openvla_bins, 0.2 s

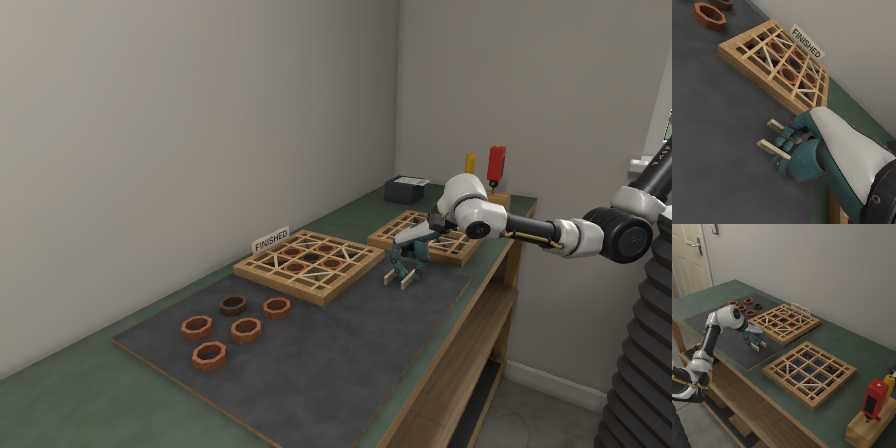R 166 112 898, 2 93 36, -83 -18 53, 13, tips 15 33 124, 23 61 125, 6 61 125, -10 40 66, -21 39 59. Base. Camera 469, -2 -93 -36

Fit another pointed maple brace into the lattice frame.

128 131 129 128 128 128 35 128 128 128 128 128 128 128 128 128 128 128 128 128 128 128 128 128 128
